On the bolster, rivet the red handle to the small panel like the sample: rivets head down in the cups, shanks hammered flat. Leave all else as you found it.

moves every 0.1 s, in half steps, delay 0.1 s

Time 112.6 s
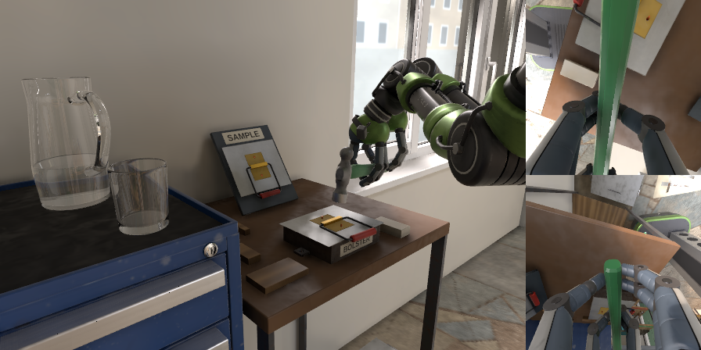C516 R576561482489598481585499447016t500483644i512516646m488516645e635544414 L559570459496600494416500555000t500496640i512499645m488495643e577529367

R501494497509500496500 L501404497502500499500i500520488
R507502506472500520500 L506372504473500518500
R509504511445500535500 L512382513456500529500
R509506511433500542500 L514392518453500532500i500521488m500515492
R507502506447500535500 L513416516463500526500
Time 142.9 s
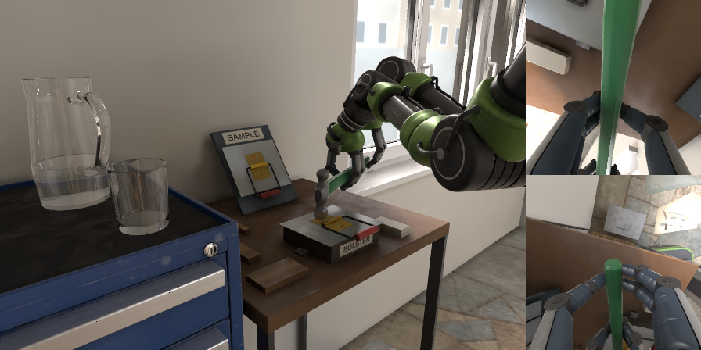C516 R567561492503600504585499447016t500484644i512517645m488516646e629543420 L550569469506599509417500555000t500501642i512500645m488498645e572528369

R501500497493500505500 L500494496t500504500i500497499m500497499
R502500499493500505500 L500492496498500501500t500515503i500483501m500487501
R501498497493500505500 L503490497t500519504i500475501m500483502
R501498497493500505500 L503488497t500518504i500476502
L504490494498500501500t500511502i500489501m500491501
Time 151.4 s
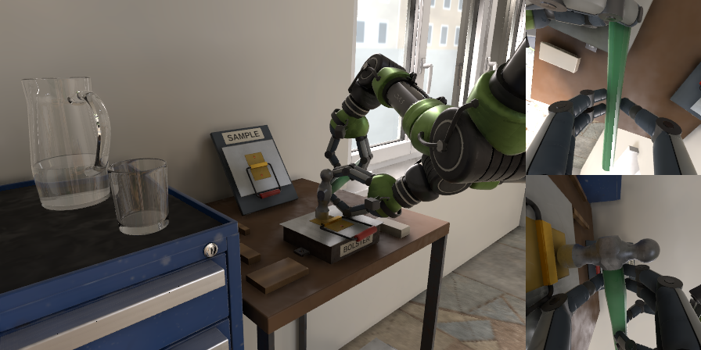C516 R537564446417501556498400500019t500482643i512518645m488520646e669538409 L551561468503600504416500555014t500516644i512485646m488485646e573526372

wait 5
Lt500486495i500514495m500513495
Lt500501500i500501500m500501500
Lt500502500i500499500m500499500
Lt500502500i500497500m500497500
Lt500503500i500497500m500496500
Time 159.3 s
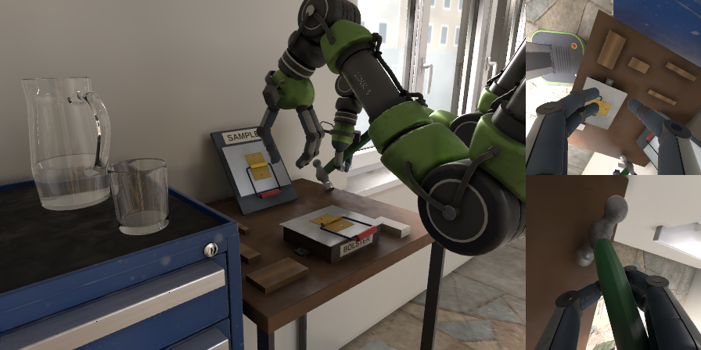C516 R558571514509592539547462579000t500499640i512502642m488502642e613536441 L512538415500600500415500553039t500529646i512472647m488473646e561537348

hold
Ri500486492
Rm500485492
hold
hold
R498494496501504508500
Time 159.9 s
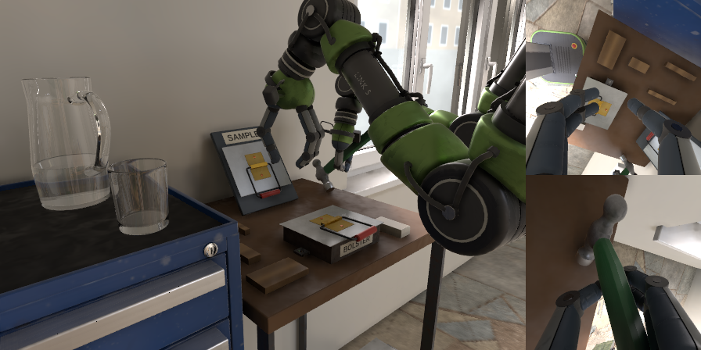C516 R558571514509592539547462579000t500499640i512502643m488501643e613536441 L512538415500600500415500553039t500529646i512472647m488473646e561537348

R494494496503508514500
R490494497505512522500i500485492
R488494496505514524500
R486494497506514526500
R485496495506514526500t500520487
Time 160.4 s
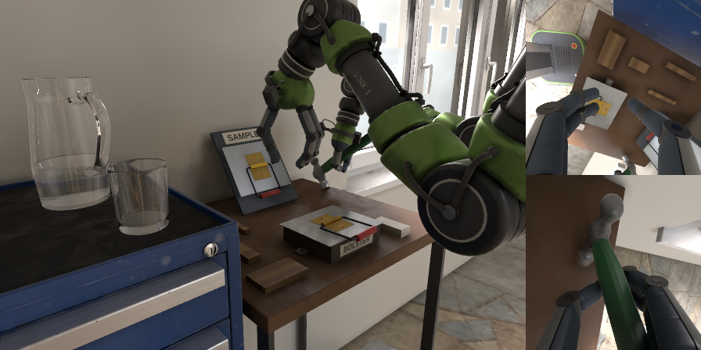C516 R556571514501592540557467575000t500499640i512502643m488501643e615537439 L512538415500600500415500553039t500529646i512472647m488473646e561537348

R485496495506514526500
R485496495506514526500
R485496495506516526500
R485496495506516526500
R483500494505518524500
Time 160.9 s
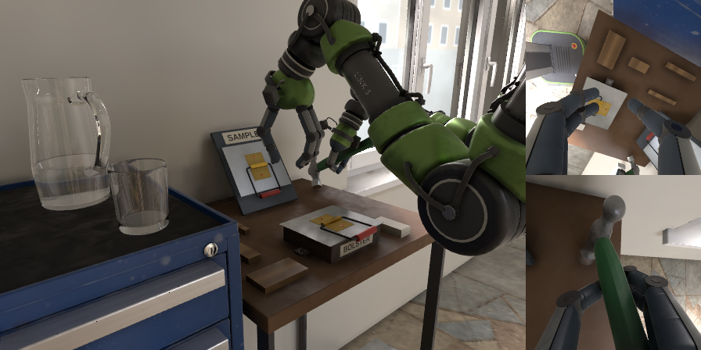C516 R552572514489589544570476567000t500500640i512502643m488501643e620539434 L512538415500600500415500553039t500529646i512472647m488473646e561537348

R479502496505518522500
R472504494504520520500t500517489i500486492
R466504497504520520500t500518488
R464506495506520519500t500519487i500484491m500484491
R465506495506520519500
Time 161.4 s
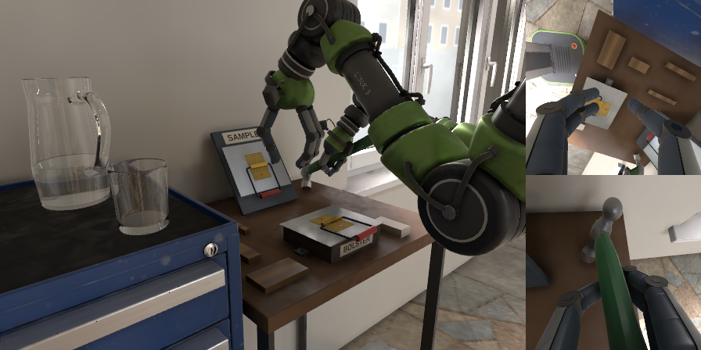C516 R546573514483586548582485556000t500500640i512502643m488501643e622541430 L512538415500600500415500553039t500529646i512472647m488473646e561537348

R465506495506518519500
R467504494505516517500
R477502496503512512500t500517489i500486492m500486493
Rt500518488i500485492
R498498496502502504500t500517489i500486492
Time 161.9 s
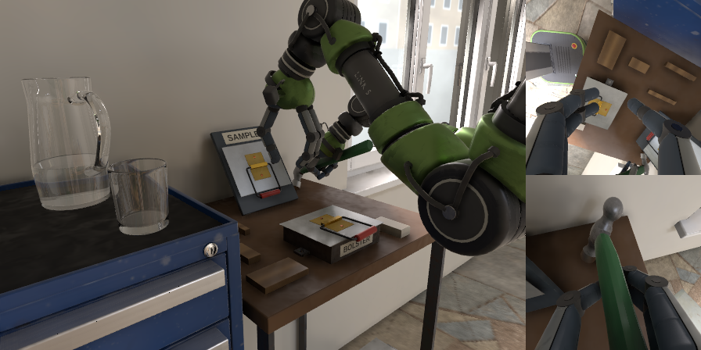C516 R540575514480583552589493545000t500500640i512502643m488501643e622541428 L512538415500600500415500553039t500529646i512472647m488473646e561537348

R501496497t500513493i500490495m500490495
Rt500512493
Rt500512493
Rt500513493
R501496497m500490495
R502498499500502504500
R505502502499504507500
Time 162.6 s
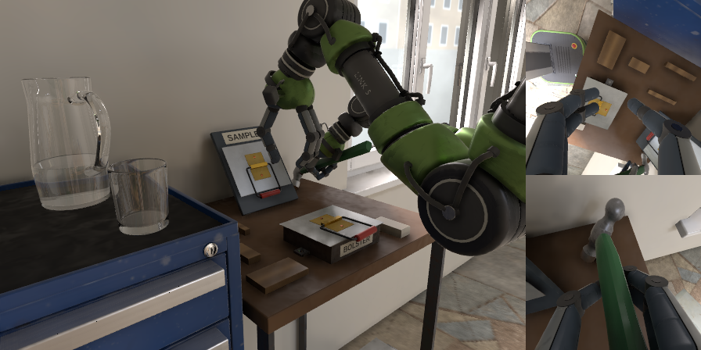C516 R539575514479583552589494545000t500499641i512503644m488501643e622541427 L512538415500600500415500553039t500529646i512472647m488473646e561537348

R509508505496506510500t500514492m500489495
R510512509494506511500
R510516509492506512500t500513493
R506518509493506514500
R502518504493506514500t500511494i500490495m500490495
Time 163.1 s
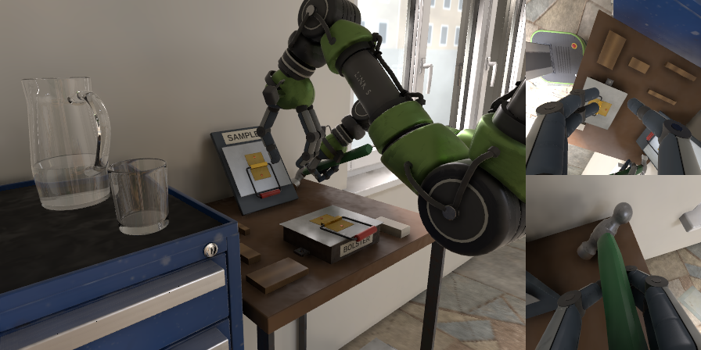C516 R541578515476584549591502542000t500500641i512503644m488502644e624541428 L512538415500600500415500553039t500529646i512472647m488473646e561537348

R498516501494506511500t500506497i500494497m500494497
R492512497t500509495i500491496m500492496
R488510492t500513492i500488494m500489494
R488504492t500516490i500486493m500486493
Rt500518488i500483491m500484491
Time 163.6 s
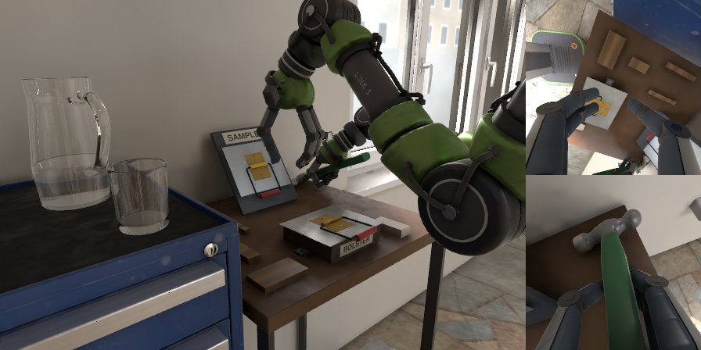C516 R540582516472584546592510538000t500500642i512504645m488502644e624541428 L512538415500600500415500553039t500529646i512472647m488473646e561537348

Rt500520486i500481490m500482490
Ri500482490
R501498497500500500500t500514491i500487493m500488493
Rt500508495i500492496m500493496
R501496497t500502498i500497498m500498499
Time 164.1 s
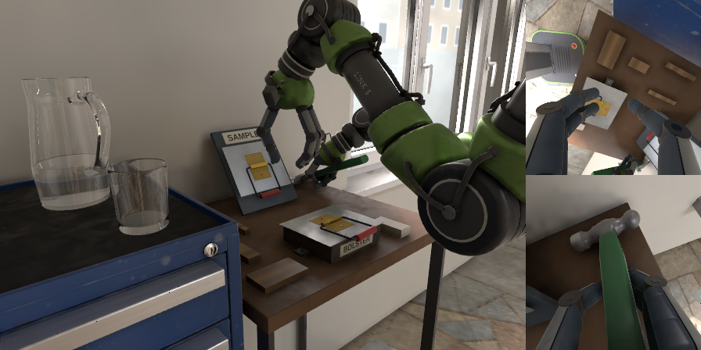C516 R539582515472584546592510538000t500501641i512502644m488501644e624541428 L512538415500600500415500553039t500529646i512472647m488473646e561537348

Rt500496502i500502501m500502502
Rt500493503i500504502m500505503
Rt500494502m500504502
R501496497t500494502i500503501m500505502
Rt500493502i500503500m500506501
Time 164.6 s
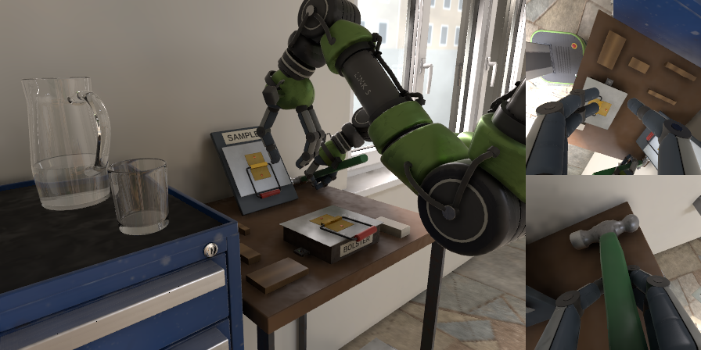C516 R539582515472585545592510538000t500495643i512508647m488505646e623541428 L512538415500600500415500553039t500529646i512472647m488473646e561537348

R501498497t500492502i500504500m500507501
hold
hold
Rt500497500i500502499m500503500
R501498497t500496500i500503499m500504500
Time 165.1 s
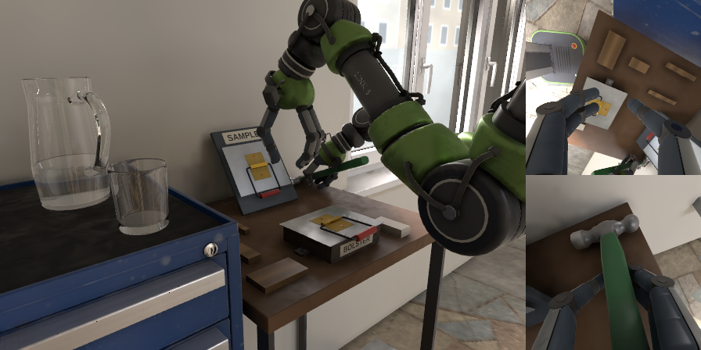C516 R539582515472584546592510538009t500486645i512513647m488513647e624541428 L512538415500600500415500553039t500529646i512472647m488473646e561537348

Rt500497500
R501498497i500502499m500502500
Rt500498500i500503499m500502499
Rt500498500m500502499
R501498497t500497500i500503499m500503499
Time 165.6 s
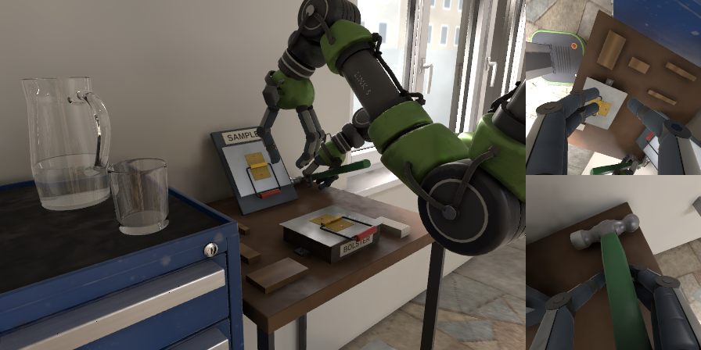C516 R539583515472584546592510538017t500483645i512518647m488516647e624541428 L512538415500600500415500553039t500529646i512472647m488473646e561537348

Rt500496500i500503499m500504500
R501500497i500503499m500504500
Rt500496500i500504499m500504500
Rt500496500i500504500m500504500
Rt500496500i500503500m500504500
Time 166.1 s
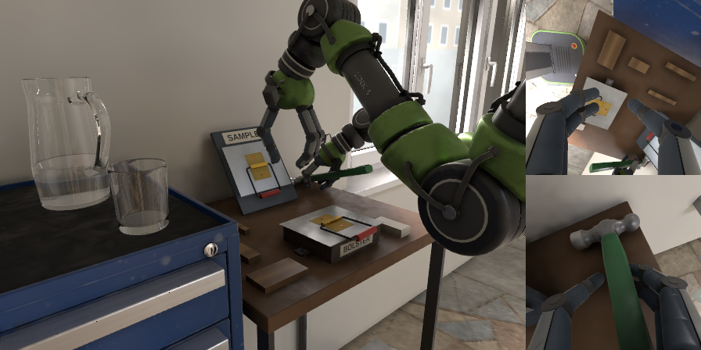C516 R539583515472584546592510538027t500478645i512524646m488521646e624541428 L512538415500600500415500553039t500529646i512472647m488473646e561537348

Rt500496500i500503500m500504500
Rt500496500i500502501m500504500
hold
Rt500496500i500502501m500505500
Rm500503500
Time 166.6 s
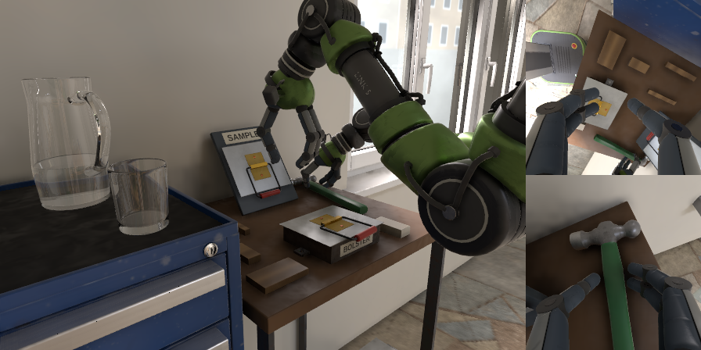C516 R539583515472584546592510538038t500472645i512528646m488526646e624541428 L512538415500600500415500553039t500529646i512472647m488473646e561537348

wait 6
R502498499
hold
hold
hold
R502478495
R505454491
R512426482
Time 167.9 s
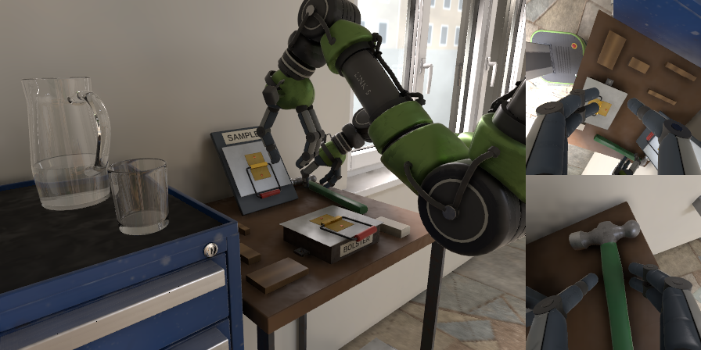C516 R539582515472584546592510538043t500469645i512529647m488529647e624541428 L512538415500600500415500553039t500529646i512472647m488473646e561537348

R518412475
R524406464
R531408459
R532416457
R528428463
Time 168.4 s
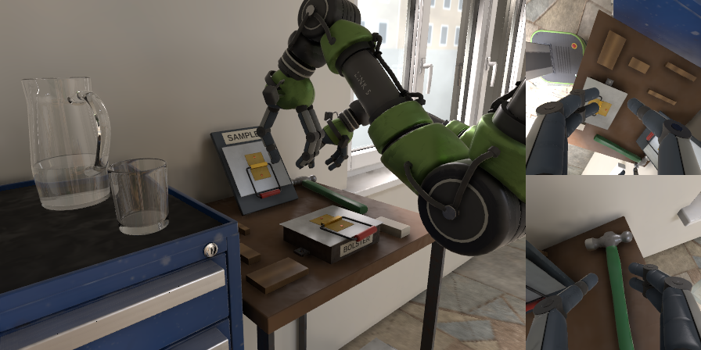C516 R543565510472584546592510538043t500469645i512529647m488529647e626542425 L512538415500600500415500553039t500529646i512472647m488473646e561537348

R518452475
hold
R504492494
hold
hold
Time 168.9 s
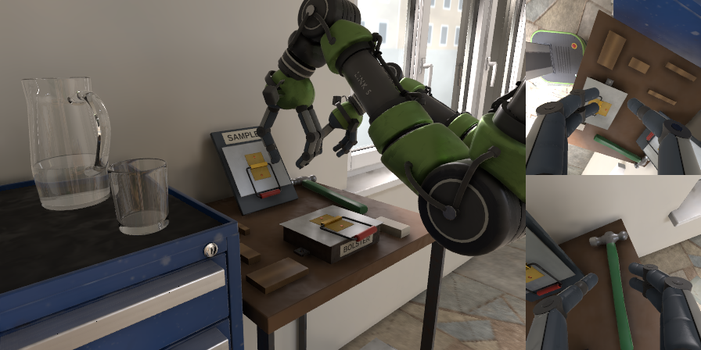C516 R547556505472584546592510538043t500469645i512529647m488529647e627542423 L512538415500600500415500553039t500529646i512472647m488473646e561537348

hold
hold
hold
hold
hold
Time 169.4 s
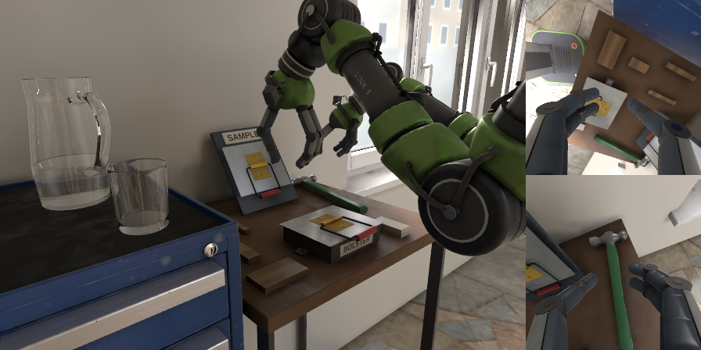C516 R547556505472584546592510538043t500469645i512529647m488529647e627542423 L512538415500600500415500553039t500529646i512472647m488473646e561537348

hold
hold
hold
hold
hold
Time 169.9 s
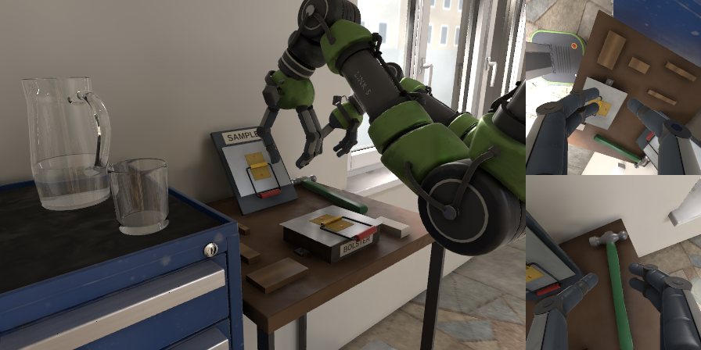C516 R547556505472584546592510538043t500469645i512529647m488529647e627542423 L512538415500600500415500553039t500529646i512472647m488473646e561537348

done
